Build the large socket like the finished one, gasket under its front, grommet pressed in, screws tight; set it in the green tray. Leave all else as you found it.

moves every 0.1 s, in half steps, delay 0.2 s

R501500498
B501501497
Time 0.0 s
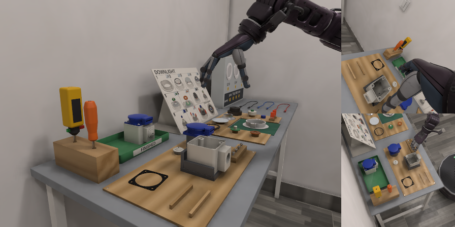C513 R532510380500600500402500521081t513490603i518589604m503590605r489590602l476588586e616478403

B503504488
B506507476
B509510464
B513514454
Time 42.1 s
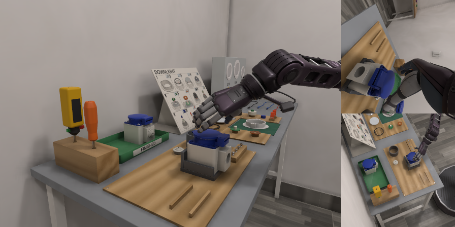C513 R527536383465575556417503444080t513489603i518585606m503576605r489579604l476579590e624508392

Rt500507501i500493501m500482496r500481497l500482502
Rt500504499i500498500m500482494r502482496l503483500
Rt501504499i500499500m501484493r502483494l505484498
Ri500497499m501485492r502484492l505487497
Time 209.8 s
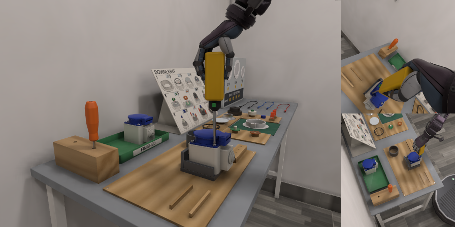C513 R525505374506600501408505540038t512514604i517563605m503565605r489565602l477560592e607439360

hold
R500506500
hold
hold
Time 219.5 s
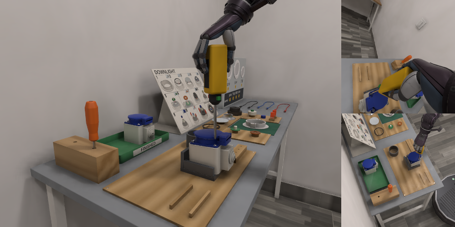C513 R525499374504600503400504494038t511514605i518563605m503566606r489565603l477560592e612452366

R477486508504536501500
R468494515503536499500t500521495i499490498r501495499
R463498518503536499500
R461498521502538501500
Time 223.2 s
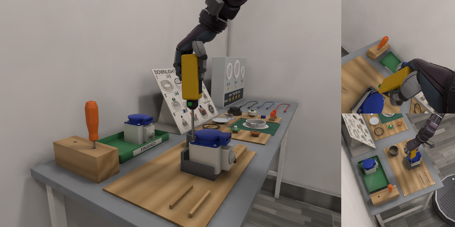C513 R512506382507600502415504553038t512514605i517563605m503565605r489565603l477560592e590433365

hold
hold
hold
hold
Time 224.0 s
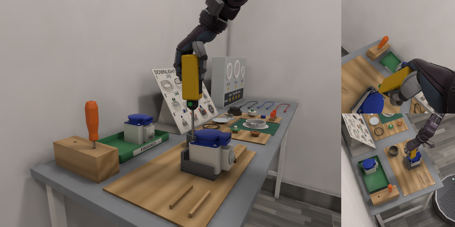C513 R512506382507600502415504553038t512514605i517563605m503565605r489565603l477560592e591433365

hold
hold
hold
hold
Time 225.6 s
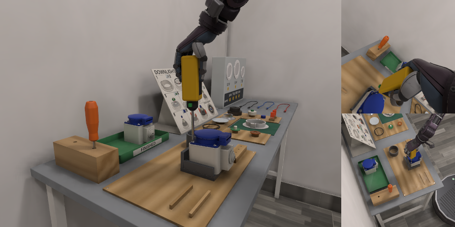C513 R512506382506600502415504553038t511514605i517563605m503566605r489565603l477560592e590434365

hold
Rt505522495r501495499
Rt508522495i499492498r501495499
Rt512522496i498493499m499489498r501495499
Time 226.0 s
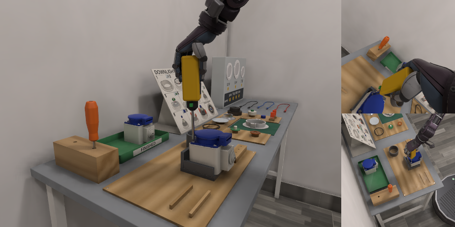C513 R512507382506600502415504552038t504514604i518562605m504567606r489568603l477560592e590434365

Rt517522496m498488497
Rt519523496r500495499
Rt521523495
hold
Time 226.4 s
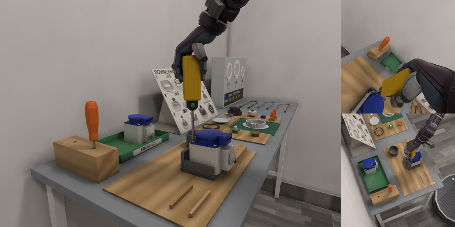C513 R512507382506600502414504551038t501514603i517561605m505567605r489568602l477560592e591434365

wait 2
R503508499
hold
Rt521524496m497488498r500496500
hold
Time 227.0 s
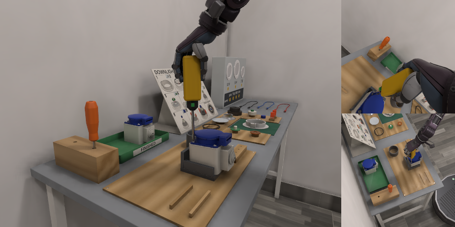C513 R512507382506600502414504551038t502514603i517561605m505567605r489567602l477560592e591434365

hold
R504506501
R504504501499502497500
R502500501498498499500
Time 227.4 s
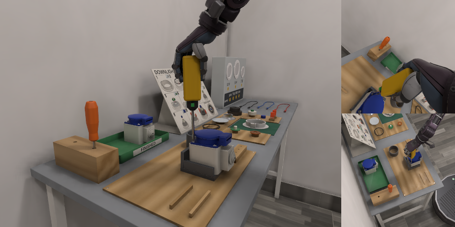C513 R512507382506600502414504551038t503514603i517561605m504568605r488567602l477560592e591434365

R502498501498488499500
R503498499498480499500
R503498499498472499500
R503498497498466499500
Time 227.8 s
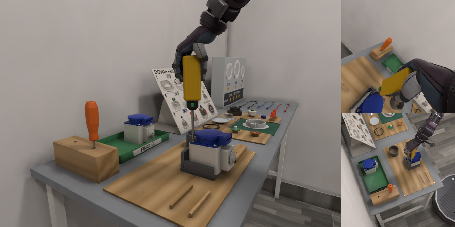C513 R512506382506600502409505542039t506514604i517562605m504567606r488566602l477560592e593436366

R501498496498464499500t515523494i499491498m499489497
R501498496498464499500
R501498498500464500500t510522494i499488498r501497500
R500498496499466502500
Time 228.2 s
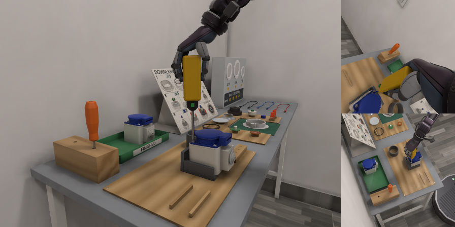C513 R513506382506600502402505517038t516515605i517565605m502567605r488565602l477560592e597445370

R500498496499470502500
R501498498500476500500t502520495m501492499r501498500
R501498498500486500500t499520495r501498500
Rt496520495i501487497r501498500
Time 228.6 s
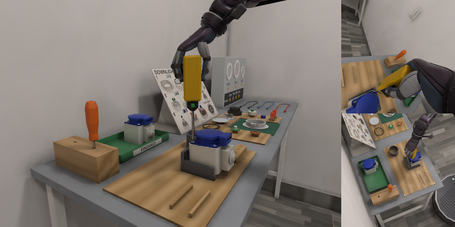C513 R513506382504600503400504496036t523516604i515565605m502564605r488562602l477560592e599452373

Rt494520495m501494498r501498499
hold
R499498497t494520495i501488498
hold
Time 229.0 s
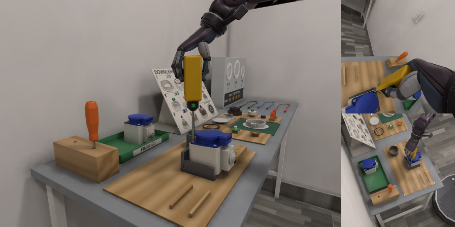C513 R513506382504600503400504493037t520515604i516564605m502564605r489562602l477560592e599453374

Rt494521495r501498500
R499498497500494500500
R499498497498482499500t494521495
R501498498498480499500
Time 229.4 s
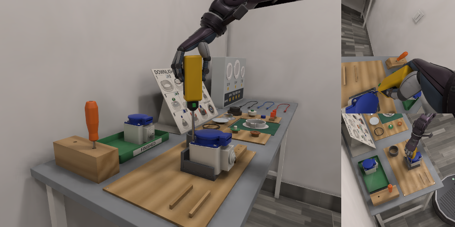C513 R513506382504600503400504492037t516515604i517564605m503565605r489564603l477560592e599454374

R501498498500488500500
hold
R499498497t494521495m501492498
hold
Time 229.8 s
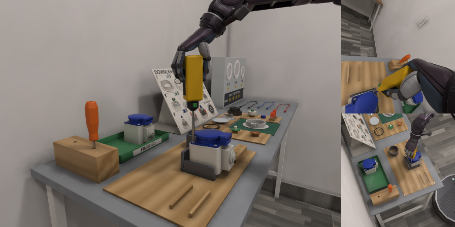C513 R513506382504600503401504484037t516515605i517564605m503565605r489564603l477560592e599456375

hold
R499498497500496500500t493521494
R499496497500492500500
hold
R499494497t491521494
R499492497500500500500
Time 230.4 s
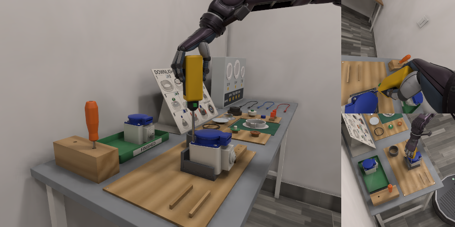C513 R513506382504600503402504481037t516515604i517564605m503565605r489563603l477560592e599457375

hold
R499490497
R499488497
R500486496
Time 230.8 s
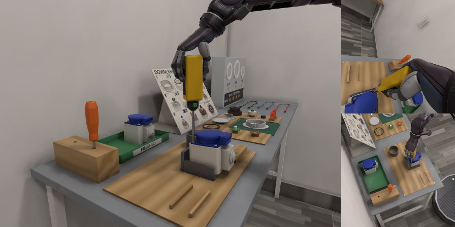C513 R513506383504600502402504482037t516515604i517564605m503565605r489564603l477560592e599457375

R500486496t490521494r501496499
R499486497
R499486497
hold
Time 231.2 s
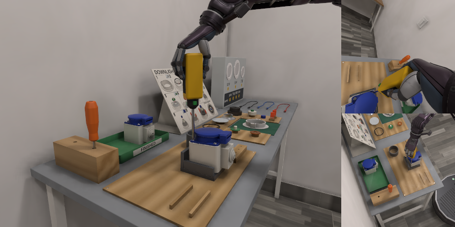C513 R513504383504600503402504482037t515515604i517564605m503565605r489563603l477560592e599457375

hold
hold
hold
hold
R500498496
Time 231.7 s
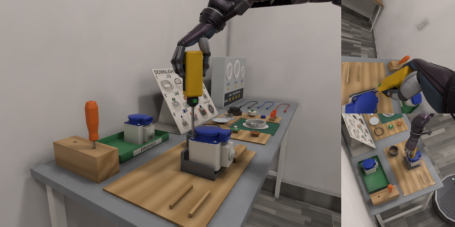C513 R513504383504600503402504482037t515515604i517564605m503565605r489564602l477560592e599457375

R500502496
R500506496
R499508497500500500500
R499506497500502500500
R499504497500504500500
R499502497501506498500e500486496
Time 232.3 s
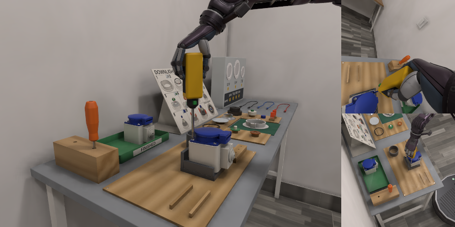C513 R513505382504600502402504483037t514515604i517564605m503565605r489564602l477560592e599457375

R499500497501508498500e500484494
R499500497500506500500e501490496
R501498498502504501500e503498497
hold
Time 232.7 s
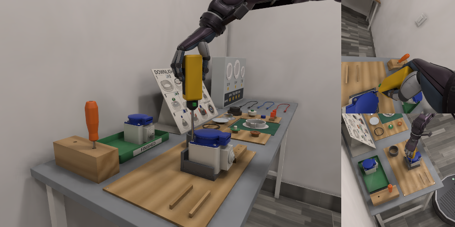C513 R513506382504600502401505488037t512515604i517564605m503565605r489564602l477560592e599454374

R501496498500496500500
hold
R499494497
R500494496501498498500
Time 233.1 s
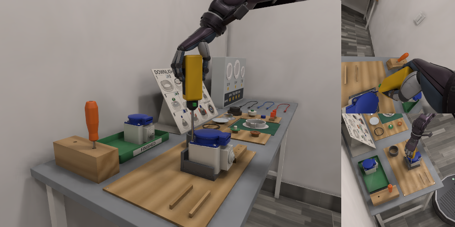C513 R513506383504600503401504488038t512514604i517564605m503565605r489565602l477560592e599455374

R500492496
hold
R499490497
hold
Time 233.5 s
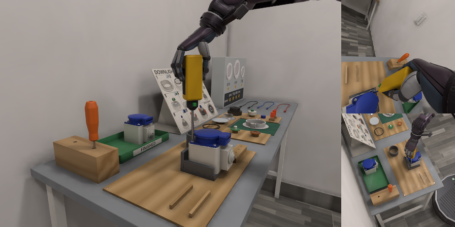C513 R513506383504600503401505488038t512514604i517564605m503565605r489565602l477560592e599454374

hold
hold
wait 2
R500496496500506500500
R500496496500512500500
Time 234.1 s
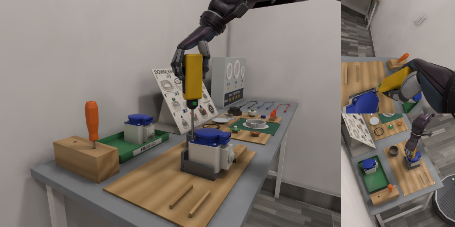C513 R513505383504600503401505488038t512514604i517563605m503565605r489565602l477560592e599454374

Ri501490498r501496499
hold
hold
R499496497503506499500t497521495r501496499
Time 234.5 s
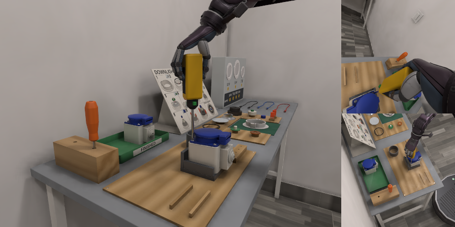C513 R513505382504600502400504494038t510514604i517563605m503565605r489565602l477560592e599453373

R499496497503510499500
hold
R499496497500504500500
Rt499522495i500491499r500496499
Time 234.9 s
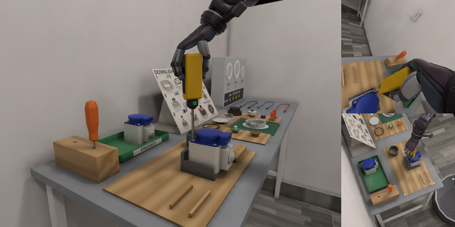C513 R513505382505600503400505498038t509514604i518563605m503565605r489566602l477560592e599451373

hold
Rt500522495
hold
Rt501522495
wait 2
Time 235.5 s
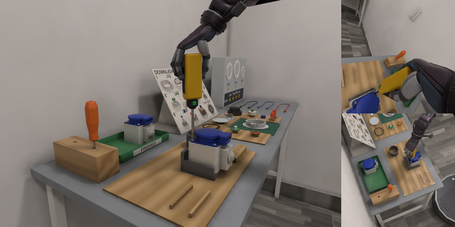C513 R513505382504600502400504499038t509514604i518563606m503566605r489566602l477560592e599451373

hold
Rt502522495
hold
hold
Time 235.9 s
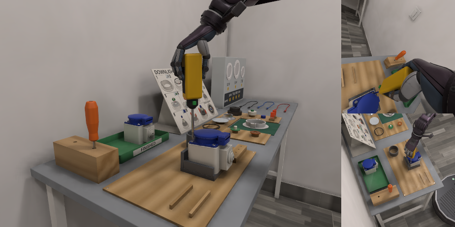C513 R513505382504600502400504499038t510514604i518563606m503565605r489566602l477560592e599451373

R499494497
R499492497
R499486497
R501480498t503522495i499491498r500497500
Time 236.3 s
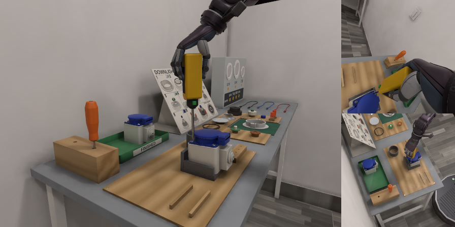C513 R513505382504600502400504499038t511514604i518563606m503565605r489566602l477560592e599451373

hold
R499490497
hold
hold
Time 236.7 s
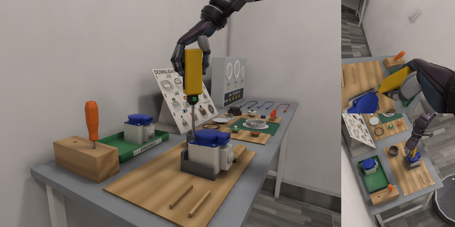C513 R513502383504600502400504499038t513514604i517563605m503565605r489565602l477560592e599450372

hold
Re502510505
Re505536515
Re506558522
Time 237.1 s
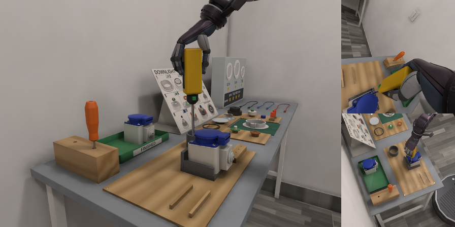C513 R513502383505600502400505499038t513514604i517563605m503565605r489565602l477560592e599451373

Re504568523
R499498497e498564521
Re498556516
Re492550514
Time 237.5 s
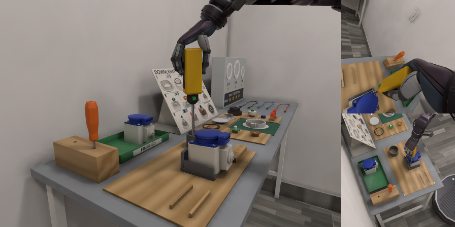C513 R513502383504600502400504499038t513514604i517563605m503565605r489565602l477560592e600463377

Rt500522495i500490498m500492498r501497500e491544512
Re492538510
Re493534508
Re491530507
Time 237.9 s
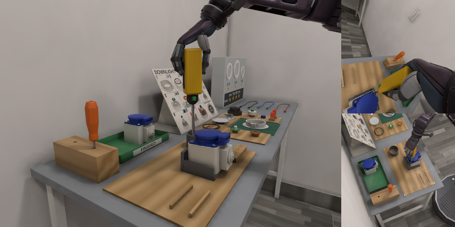C513 R513502383504600502400504499038t513514604i517563605m503565605r489565602l477560592e599472379

Re493526506
Re493524506
hold
hold
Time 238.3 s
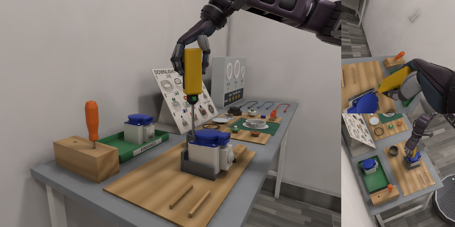C513 R513502383505600502400505499038t513514604i517563605m503565605r489565603l477560592e597477380

hold
R494476498504506506500t499521495r500496499
R485458500506514513500
R450464512504526510500
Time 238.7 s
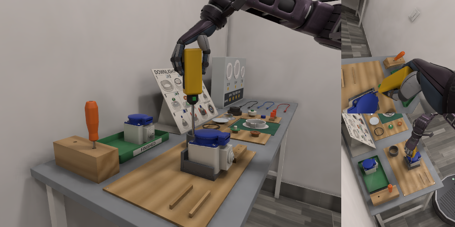C513 R512501383503600503400503500038t513514604i517563605m503565605r489565602l477560592e597478381

R414484526502536505500
R389498536502540501500
R384498538502542501500
R386498537502542501500
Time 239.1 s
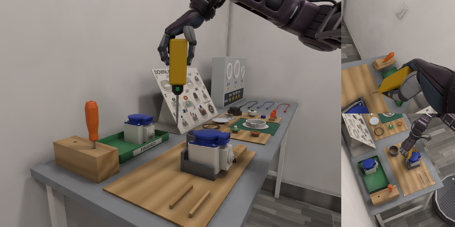C513 R498497388500600505402499522038t513514604i517563605m503565605r489565602l477560592e583479384

R390498534502542501500
R389498531502540501500e402436487
R388500529502538501500e399424477
R390500523504532501500e400434469
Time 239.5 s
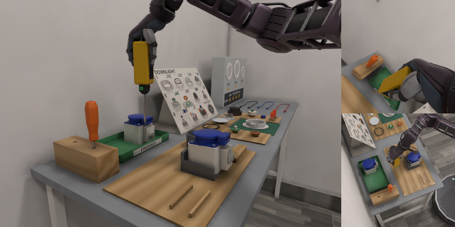C513 R476498395502600504412500547038t512514604i517563605m503565605r489565602l477560592e560476385

R393506509504524501500e396464463
R402514493502512501500e401488461
R405518486502506501500e404498455
R407518480
